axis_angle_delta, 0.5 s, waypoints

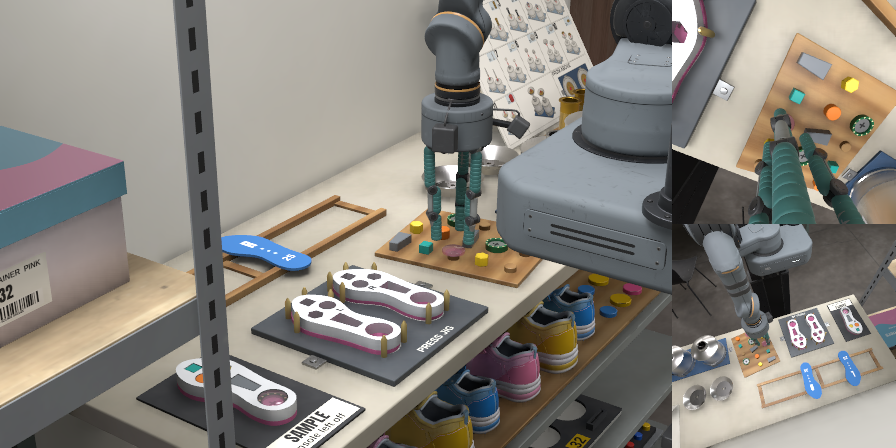R 385 -144 55, -1 -1 -100, 97 -25 0, 40. Camera -386 1154 740, 55 -73 -41, -80 -60 -2

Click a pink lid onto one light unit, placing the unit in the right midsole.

position: 0.1 0.1 -2.0; rotation: 0.65 0.75 -0.11 0.4
